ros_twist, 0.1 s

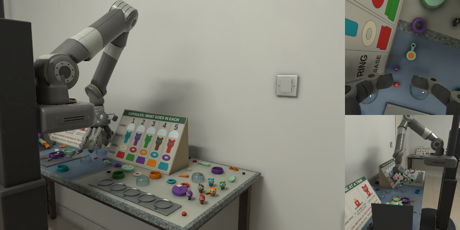R 389 234 77, 4 -10 -99, -94 -34 0, 31, tips 0 -28 158, 30 124 157, 0 26 160, -30 125 157. Base. Camera -376 -929 441, 73 67 -15, 67 -74 1

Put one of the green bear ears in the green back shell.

twist: {linear: {x: -0.021, y: -0.066, z: -0.004}, angular: {x: -0.03, y: -0.04, z: 0.17}}
gripper: {position: 0.031}
thumb: {thumb_x: 0.000, thumb_y: 0.000, thumb_z: 0.000}
index: {index_x: 0.000, index_y: 0.000, index_z: 0.000}
middle: {middle_x: 0.000, middle_y: 0.000, middle_z: 0.000}
ring: {ring_x: 0.000, ring_y: 0.000, ring_z: 0.000}
cmd_vel: {linear: {x: 0.000, y: 0.000}, angular: {z: 0.00}}
